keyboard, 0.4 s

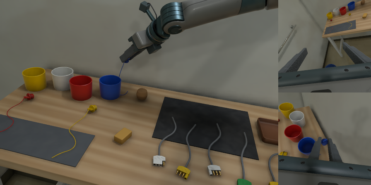R -23 346 827, -51 69 51, 71 0 71, 23. L -306 181 86, -27 52 81, 93 36 8, 128. Camera 482, 3 51 86, 100 -6 0

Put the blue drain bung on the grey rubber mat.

R> d3 r10 w1 x23
